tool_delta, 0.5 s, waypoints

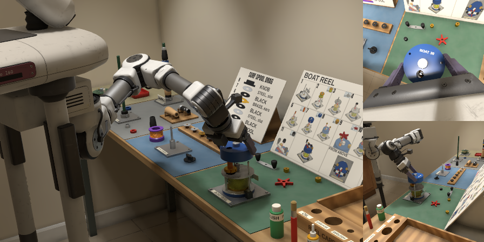R 112 598 1536, 35 79 50, 82 -1 -57, 95. Camera 744, -2 31 95, 100 8 0

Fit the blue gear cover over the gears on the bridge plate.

R488500514500500500490
